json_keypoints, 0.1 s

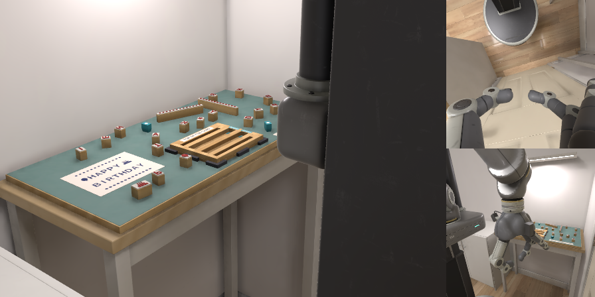R 439 0 1094, 0 0 -100, 30 96 0, 27, tips 0 -26 158, 30 125 157, 0 24 160, -30 125 157. Base. Camera -633 -193 1387, 69 61 -39, 66 -75 -1
{"arm": {"points": [439.5, 0.4, 1213.6, 432.1, -22.0, 1093.7, 445.8, 22.5, 1093.6], "thumb": [0.0, -26.0, 157.8], "index": [30.3, 124.9, 156.8], "middle": [0.0, 23.9, 160.1], "ring": [-30.3, 124.9, 156.8]}, "base": [0.0, 0.0, 0.000]}

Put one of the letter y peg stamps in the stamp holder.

{"arm": {"points": [439.9, 1.4, 1213.6, 432.4, -21.4, 1093.7, 446.3, 23.5, 1093.5], "thumb": [0.0, -26.1, 157.8], "index": [30.3, 125.0, 156.5], "middle": [0.0, 24.2, 160.2], "ring": [-30.3, 125.0, 156.5]}, "base": [20.2, 0.6, 0.067]}
